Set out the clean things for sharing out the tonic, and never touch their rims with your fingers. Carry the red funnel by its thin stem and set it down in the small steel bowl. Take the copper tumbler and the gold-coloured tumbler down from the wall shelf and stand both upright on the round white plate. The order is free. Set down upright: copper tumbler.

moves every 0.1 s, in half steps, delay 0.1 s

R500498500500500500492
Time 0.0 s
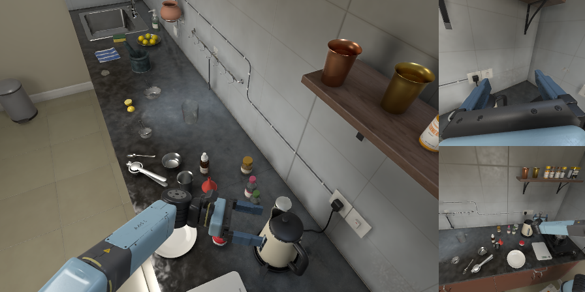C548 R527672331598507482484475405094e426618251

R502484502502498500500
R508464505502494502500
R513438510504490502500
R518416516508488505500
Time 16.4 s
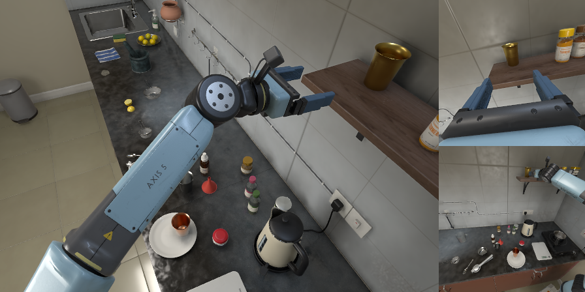C548 R549585367590511542542500409087e433619258

R602502546
R596506543
R588504538
R567502530
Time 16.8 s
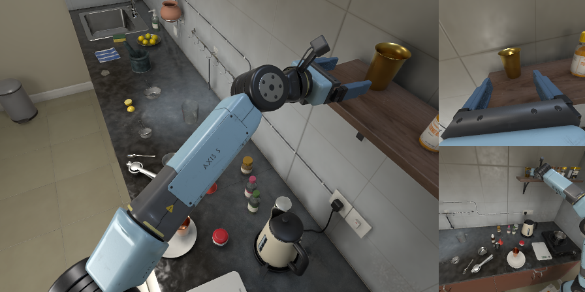C548 R569586377590511542542500409087e448626275

R546502521
R519498508
R506498503
hold
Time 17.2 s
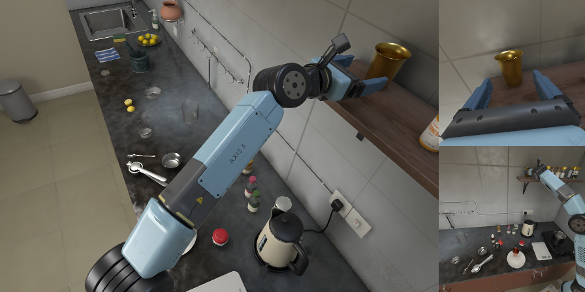C548 R578587381590511542542500409087e459631283

hold
R513498506
R527498511
R540504519
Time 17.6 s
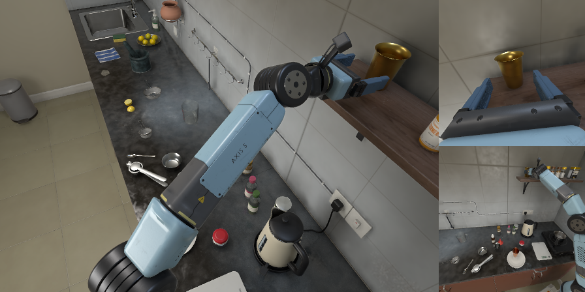C548 R580586382590511542542500409087e460632284

R538500518
R542500519
R540498519
R535500514
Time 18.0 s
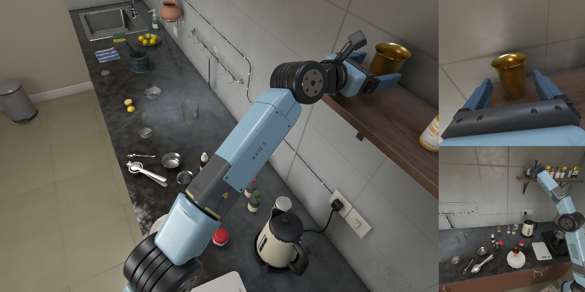C548 R588587386590511542542500409087e471640293

R527500511
hold
R504498500
R496492496
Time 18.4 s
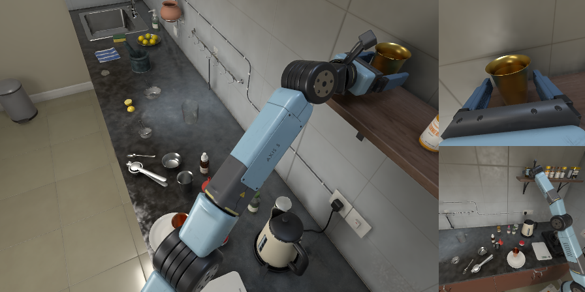C548 R593588388590511542542500409087e481651301

hold
hold
hold
hold
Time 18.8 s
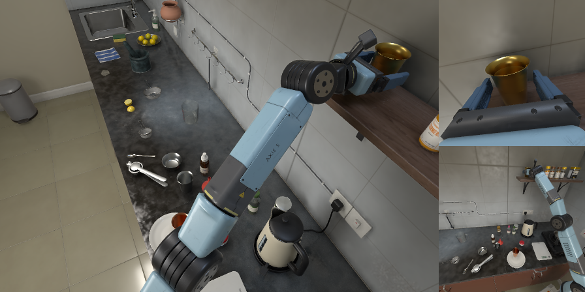C548 R593588388590511542542500409087e481651301

R498496500500500500465
hold
hold
hold
hold
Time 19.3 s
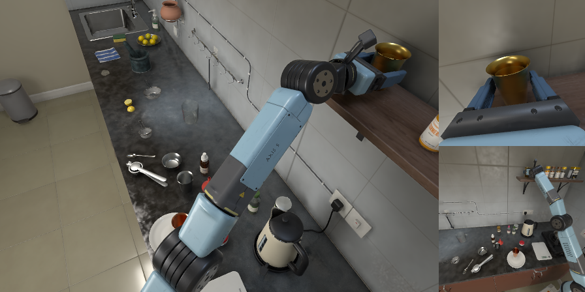C548 R593588388590511542542500409069e481652301

hold
hold
hold
R491488495
R475476487
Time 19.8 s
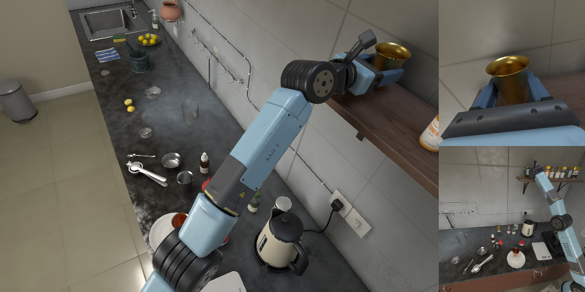C548 R593588388590511542542500409060e481652301

R456468479
R443474473
R439484471
R429490466
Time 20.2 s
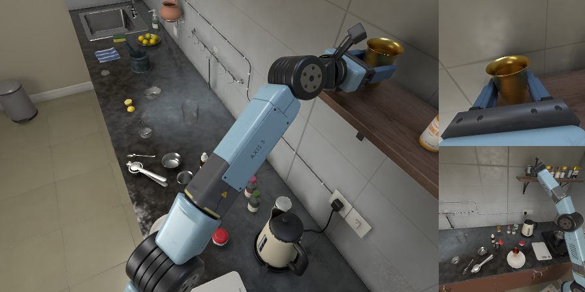C548 R584583384590510542542500409060e471641294

R412494458
R397492450
R395494448
R396498454
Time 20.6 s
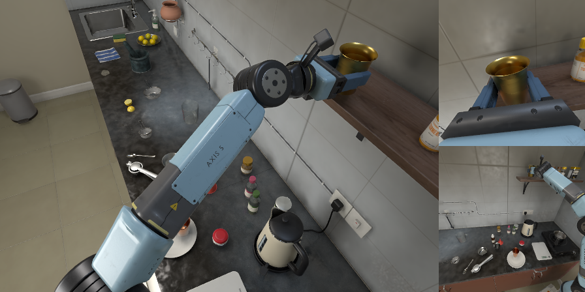C548 R565582375590510542542500409060e450627277

R396500454
R398512458
R403532465
R412554478
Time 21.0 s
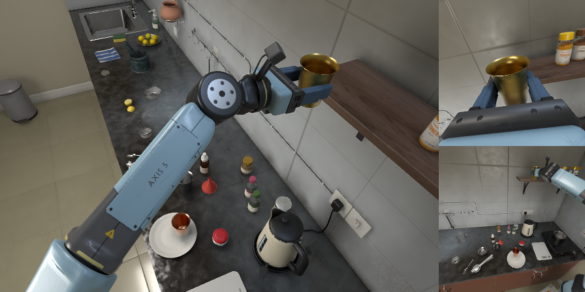C548 R544585366590510542542500409060e433619259

R423574489
R432586498
R436590501
R436590501
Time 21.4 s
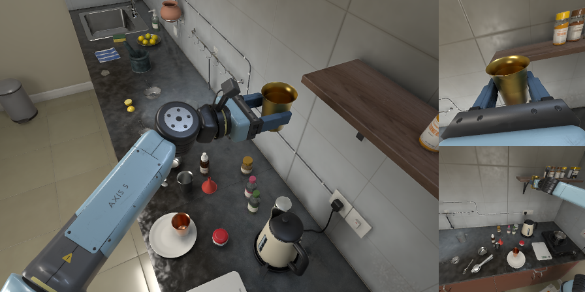C548 R528601364590510542542500409060e424617245

R436592501
R438590499
R437590501
R436590501e496500479
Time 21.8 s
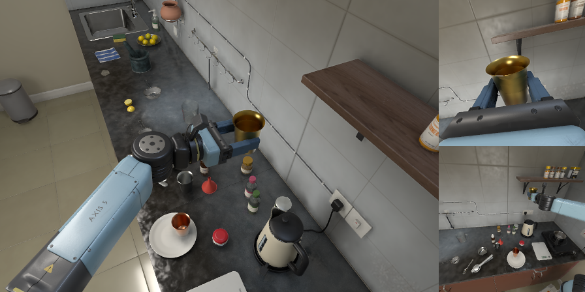C548 R514621364590510542542500409060e420617237

R436592501
R437590501
R437590501
R437592501500498500500
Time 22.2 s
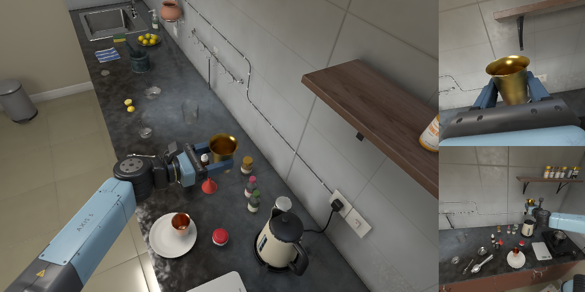C548 R501641364590510542542500409060e419617234

R438592499
R437592501
R435590503
R436590501
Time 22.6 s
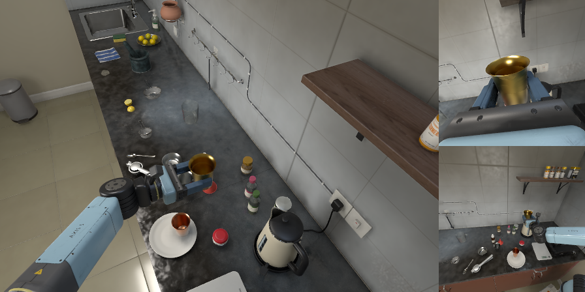C548 R489659364590510543543500410060e418617235

R437590501
R437592501
R437592501
R436592501
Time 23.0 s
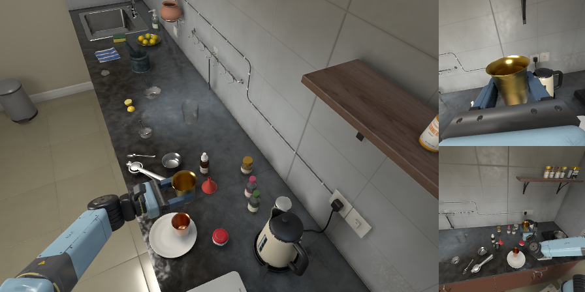C548 R474681365590510543543500410060e419617243

R437590501
R437590501
R437590501
R437592501
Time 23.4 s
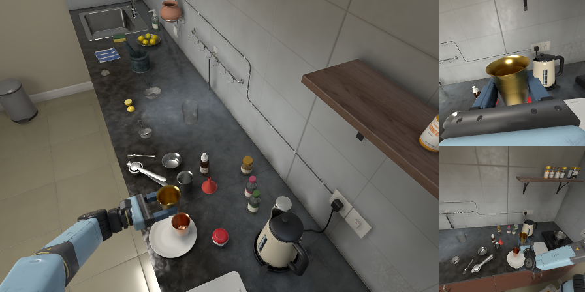C548 R460701365590510543543500410060e421618257

R441594501
R449598502
R460602502e488536609
R470606503
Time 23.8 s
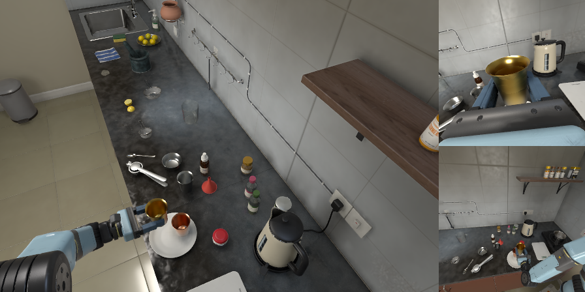C548 R449722365590510543543500410060e421623278

R478608502
R490606503
R496602504
R502586502
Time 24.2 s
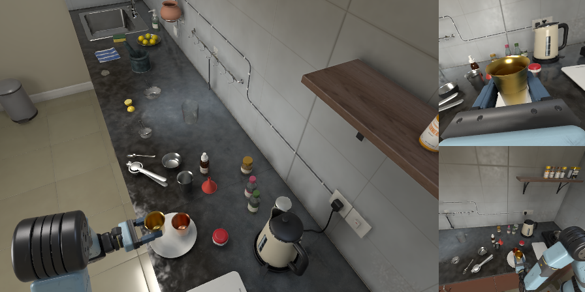C548 R445745366590510543543500410060e418634303

R504562502
R502534500
R500514500
R500500498500498500500
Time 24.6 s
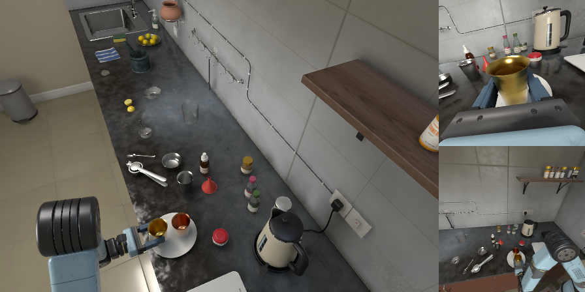C548 R446757366590510543543500410060e417645317

hold
hold
R504514502
R509530505
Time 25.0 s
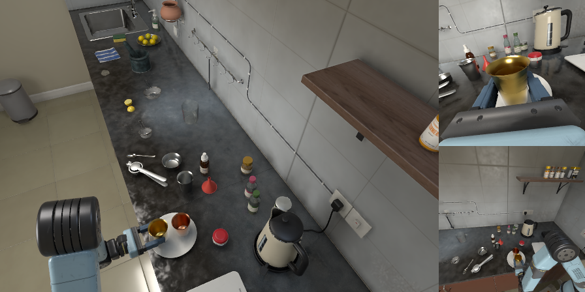C548 R446757366589510544544500410060e417645318

R509532505
R504522502
R502512500
R500504500500500500534
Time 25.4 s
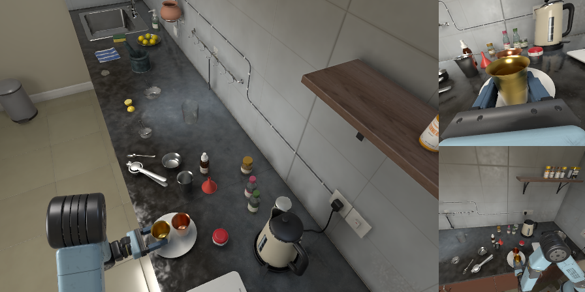C548 R447764367589510544544500410060e417650324

hold
hold
hold
hold
